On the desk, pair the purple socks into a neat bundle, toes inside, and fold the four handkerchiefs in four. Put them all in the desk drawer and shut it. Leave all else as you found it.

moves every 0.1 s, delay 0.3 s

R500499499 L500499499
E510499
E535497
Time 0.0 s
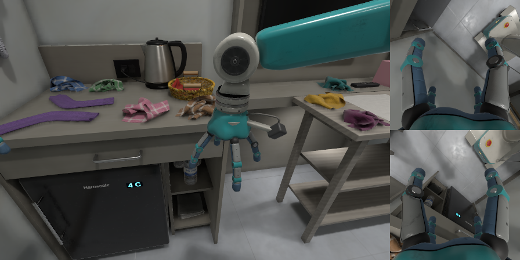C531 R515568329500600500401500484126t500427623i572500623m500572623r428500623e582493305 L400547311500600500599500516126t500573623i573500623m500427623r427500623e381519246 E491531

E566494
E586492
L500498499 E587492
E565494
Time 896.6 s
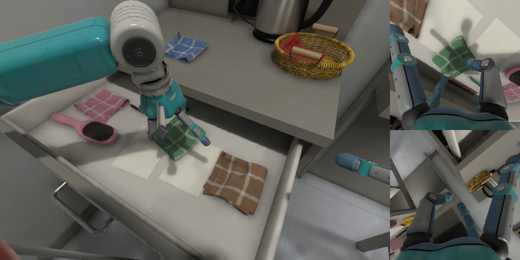C549 R561544269524562575519421559017t500485623i596500609m500515623r404500608e615513200 L487579322511598516442520421044t500528623i596500609m500471623r406500611e412534293 E531549

L510507488504500497500
L510508488503500497500
L510510488503499497500
L511512488504499497500
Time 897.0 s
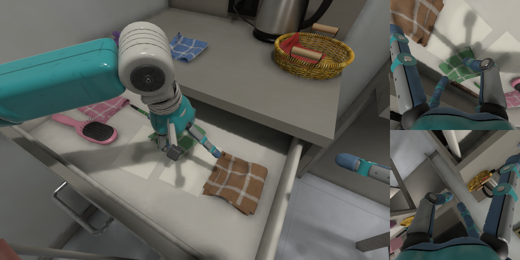C549 R561544269524562575519421559017t500485623i596500609m500515623r404500608e615513200 L493582316515596522443526422044t500528623i596500609m500471623r406500611e414536290 E531549

L509513489504499498500
L507513491503499498500
L504514494502500498500
L503513497
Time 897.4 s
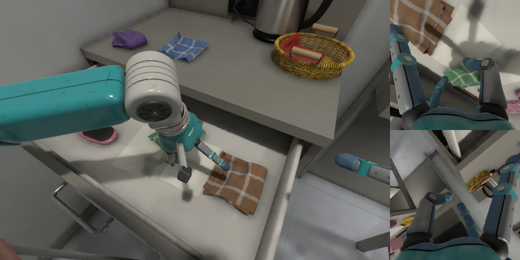C549 R561544269524562575519421559017t500485623i596500609m500515623r404500608e615513200 L498587311519594527445533423044t500528623i596500609m500471623r406500611e416539285 E531549

L501510499
L501507499
L500504499
hold
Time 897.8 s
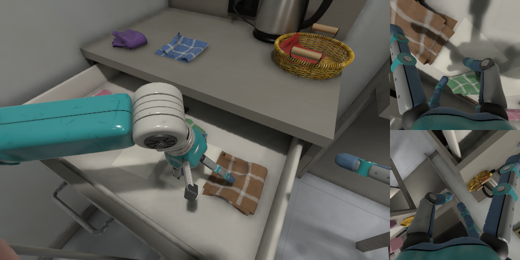C549 R561544269524562575519421559017t500485623i596500609m500515623r404500608e615513200 L500594309521593530446537424044t500528623i596500609m500471623r406500611e417540281 E531549

hold
hold
L500499500
L500500500501500500500
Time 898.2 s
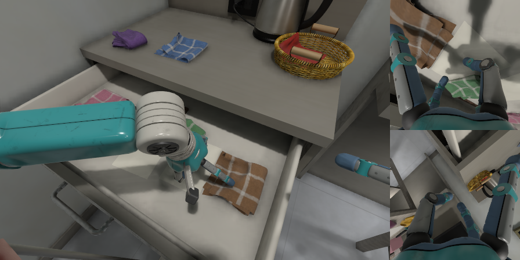C549 R561544269524562575519421559017t500485623i596500609m500515623r404500608e615513200 L500596308521593530446537424044t500528623i596500609m500471623r406500611e417541281 E531549

L500501500
L500502500
L500501500
L500501500500499499500
L500501500
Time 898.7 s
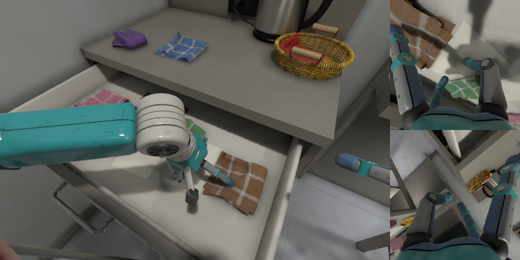C549 R561544269524562575519421559017t500485623i596500609m500515623r404500608e615513200 L500597309521593531446537424044t500528623i596500609m500471623r406500611e417541280 E531549

L500499500500500500500
L500498500
hold
hold
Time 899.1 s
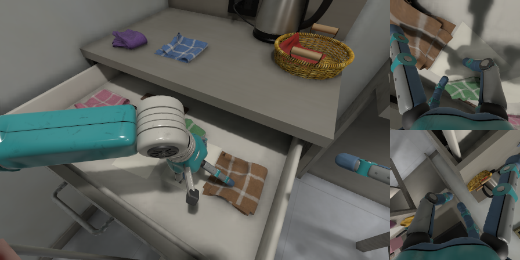C549 R561544269524561575519421559017t500485623i596500609m500515623r404500608e615513200 L500597309522593531447538424043t500528623i596500609m500471623r406500611e417541280 E531549

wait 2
L500500499
L499501499
L499501498
L498501497
L497500495t500503501
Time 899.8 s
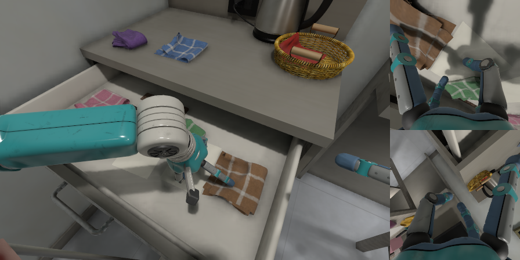C549 R561544269524561575519421559017t500485623i596500609m500515623r404500608e615513200 L500597309522593531447538424043t500528623i596500609m500471623r406500611e417541280 E531549

L496500495
L496500495t500504501
L497500494
L497500494t500505501
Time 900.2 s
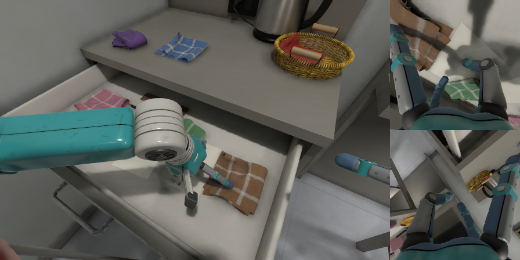C549 R561544269524562575519421559017t500485623i596500609m500515623r404500608e615513200 L500598307522593531447538424041t500526623i596500609m500471623r406500611e417541279 E531549

L497500495
L496500495
L496500495t500505502
L496500494
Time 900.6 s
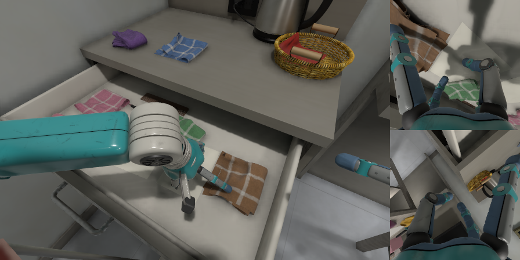C549 R561544269524562575519421559017t500485623i596500609m500515623r404500608e615513200 L499598305522593531447538424042t500527623i596500609m500471623r406500611e415541278 E531549

L496500494t500505502
L496501495t500505501
L497501496
L497501496t500506501
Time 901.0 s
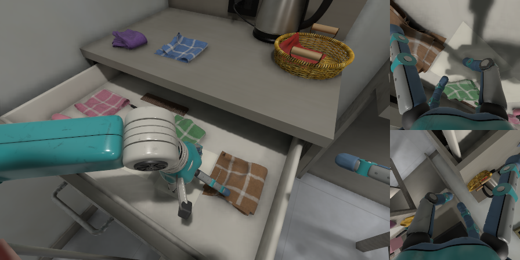C549 R561544269524561575519421559017t500485623i596500609m500515623r404500608e615513200 L497597303522593531447538424043t500528623i596500609m500471623r406500611e414541277 E531549

hold
L498501498
hold
hold
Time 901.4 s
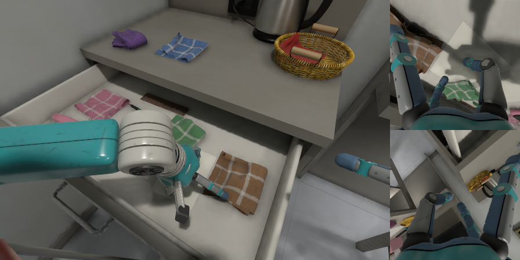C549 R561544269524562575519421559017t500485623i596500609m500515623r404500608e615513200 L496597302522593531447538424043t500528623i596500609m500471623r406500611e413541275 E531549

L499501499
L499500499t500506502
L499496499
L498491500
L497486501t500501501
L497482501t500496499
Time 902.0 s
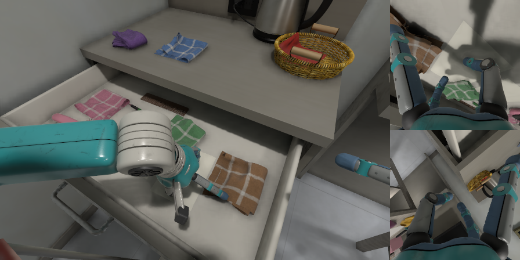C549 R561544269524562575519421559017t500485623i596500609m500515623r404500608e615513200 L496597301522593531447538424045t500530623i596500609m500471623r406500611e413541275 E531549

L496480502
L495479504501499500500t500496499
L493480506502499499500t500498499
L492481507502499499500
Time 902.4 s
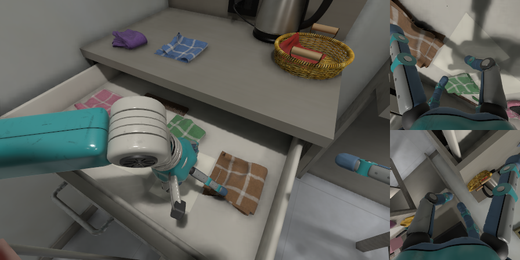C549 R561544269524561575519421559017t500485623i596500609m500515623r404500608e615513200 L495591302522593531447538424047t500531624i596500609m500471623r406500611e411541276 E531549

L492481508502499499500e492495507
L491481510502499499500e491494508
L490482512502499499500e490494507
L489483513502498499500e489494506
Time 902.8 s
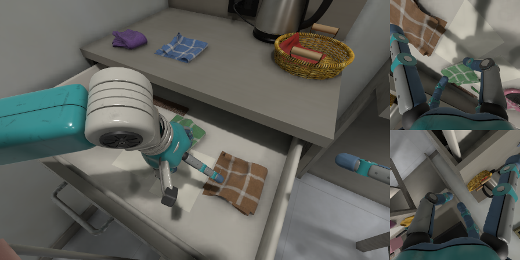C549 R561544269524561575519421559017t500485623i596500609m500515623r404500608e615513200 L492583305522592533448540424044t500529623i596500609m500471623r406500610e408539277 E531549

L488484514502498499500
L487485515502499499500
L487487516502499499500
L488488515502499498500
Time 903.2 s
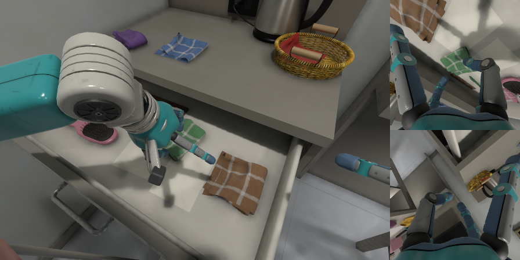C549 R561544269524561575519421559017t500485623i596500609m500515623r404500608e615513200 L487575310523590536451543424044t500529623i596500609m500471623r406500610e404537281 E531549

L490491512
L492493509
L496496505501500500500
hold
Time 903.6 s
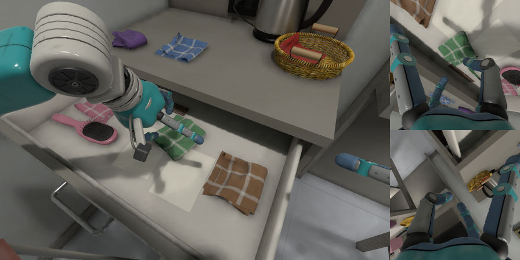C549 R561544269524562575519421559017t500485623i596500609m500515623r404500608e615513200 L482570317525589539453546425044t500529623i596500609m500471623r406500610e399533283 E531549

hold
L499493504
L498487510
L498481515
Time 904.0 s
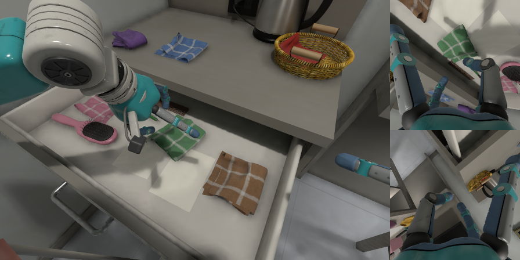C549 R561544269524562575519421559017t500485623i596500609m500515623r404500608e615513200 L481569319525588540453547425044t500529623i596500609m500471623r406500610e397532284 E531549

L498476518
L498474521
L498474524
L498477526500499500500
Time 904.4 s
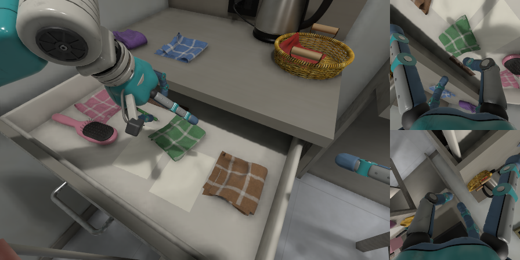C549 R561544269524561575519421559017t500485623i596500609m500515623r404500608e615513200 L480563324525588540453547425044t500529623i596500609m500471623r406500610e397530287 E531549

L499482527
L500488527
L501493528
L501497529
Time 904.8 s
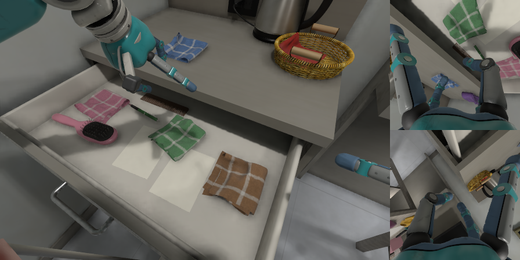C549 R561544269524561575519421559017t500485623i596500609m500515623r404500608e615513200 L479552335524588540453547425044t500529623i596500609m500471623r406500610e398526296 E531549

L502499530
L503500531
L503499533
L504499534
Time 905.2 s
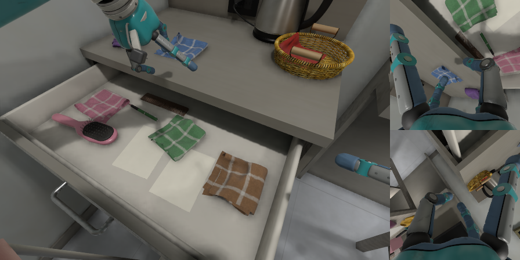C549 R561544269524562575519421559017t500485623i596500609m500515623r404500608e615513200 L480550348524588540453547425044t500529623i596500609m500471623r406500610e401523302 E531549

L505500534
L506500534
L506500534
L506500533
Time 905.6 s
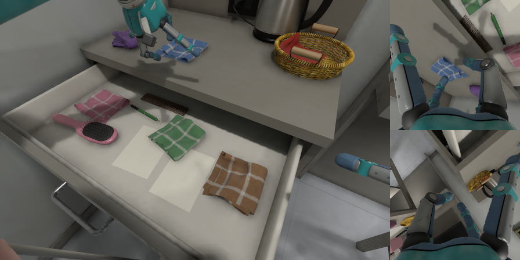C549 R561544269524562575519421559017t500485623i596500609m500515623r404500608e615513200 L482550363525588540454547425044t500529623i596500609m500471623r406500610e405520308 E531549

L507501532
L508501531
L508501531
L510504533
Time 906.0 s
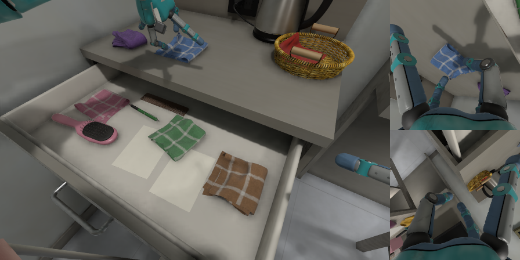C549 R561544269524562575519421559017t500485623i596500609m500515623r404500608e615513200 L485551378525588540454547425044t500529623i596500609m500471623r406500610e412517314 E531549

L511509533
L509512525
L506514515
L502515507
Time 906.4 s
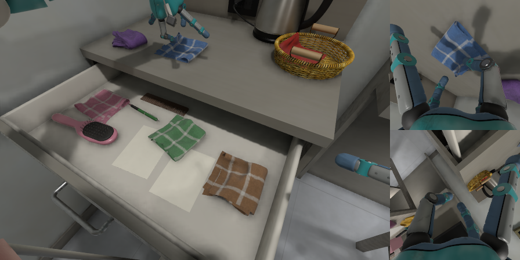C549 R561544269524562575519421559017t500485623i596500609m500515623r404500608e615513200 L490553392525588539454547425044t500529623i596500609m500471623r406500610e423513320 E531549

L499514502
L499508499
hold
L500498499
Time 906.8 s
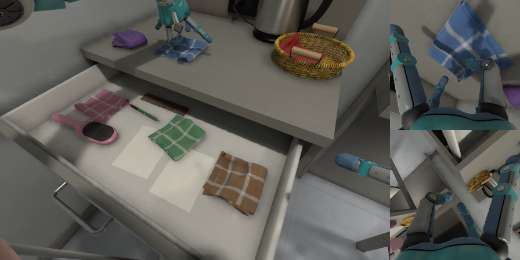C549 R561544269524562575519421559017t500485623i596500609m500515623r404500608e615513200 L492560398525588540453547425044t500529623i596500609m500471623r406500610e431512322 E531549

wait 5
L499498499
hold
hold
hold
L501498500
L502499502
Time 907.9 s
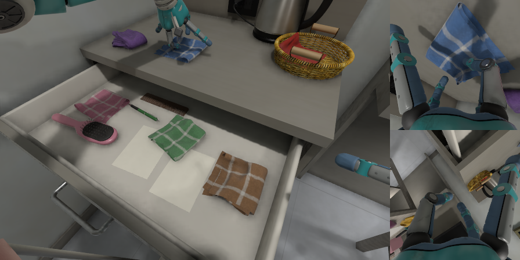C549 R561544269524562575519421559017t500485623i596500609m500515623r404500608e615513199 L492561398525588540454547425044t500529623i596500609m500471623r406500610e431512322 E531549

L502499503
L502499502
L502499501
L501499501
L501499501501500501500
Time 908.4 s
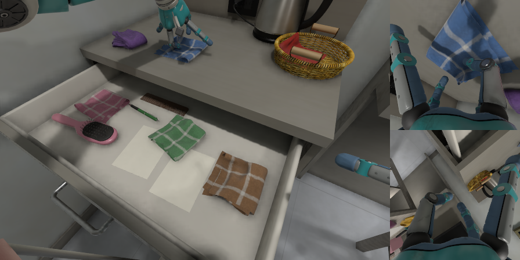C549 R561544269524562575519421559017t500485623i596500609m500515623r404500608e615513199 L493562399525588540454547425044t500529623i596500609m500471623r406500610e432512322 E531549

L500500500
hold
L499501499
L500502499
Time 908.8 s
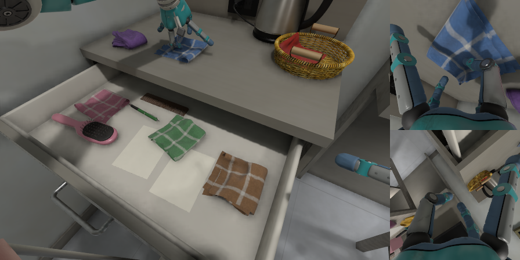C549 R561544269524562575519421559017t500485623i596500609m500515623r404500608e615513199 L493562400524588540453547425044t500529623i596500609m500471623r406500610e434512322 E531549

L500502499
L500502499
L499502499
L500498499
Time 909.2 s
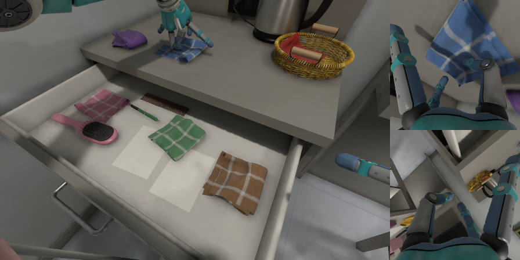C549 R561544269524562575519421559017t500485623i596500609m500515623r404500608e615513199 L493563400524588540453547425044t500529623i596500609m500471623r406500610e434512322 E531549

L500498500
Lt500502501
hold
hold
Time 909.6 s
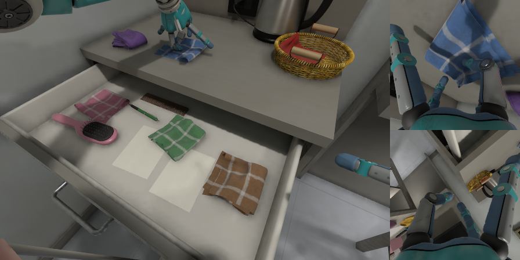C549 R561544269524562575519421559017t500485623i596500609m500515623r404500608e615513200 L493563400524588540453547425043t500528623i596500609m500471623r406500610e434512322 E531549

hold
L499500499500501499500
L499500498499501499500
L497500495
L495500493t500503501
L494500491
